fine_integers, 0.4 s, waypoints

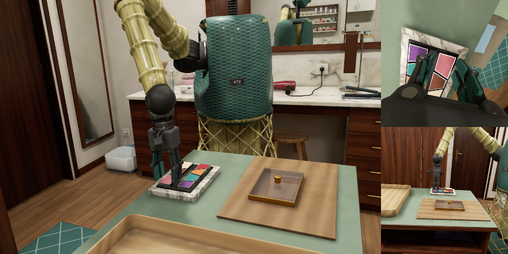R 701 -256 55, 0 0 -100, -36 -93 0, 49. Base. Camera 1571 -104 464, -95 -8 -29, -6 100 -7
70098,-25639,5471,30883,-5699,20,4898,0,0,0

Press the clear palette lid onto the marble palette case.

70450,-21179,10658,31337,-2181,74,4898,4,1,3
